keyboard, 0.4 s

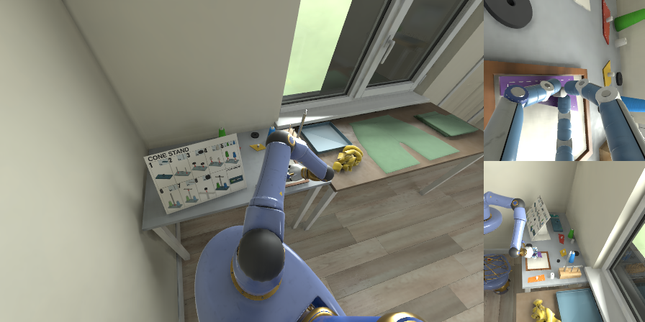R 203 776 593, -66 58 47, 26 -41 87, 10, tips 0 -14 147, 8 4 145, -13 8 146. Base. Camera 823, 0 76 66, 100 0 0

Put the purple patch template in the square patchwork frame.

> f12 x10
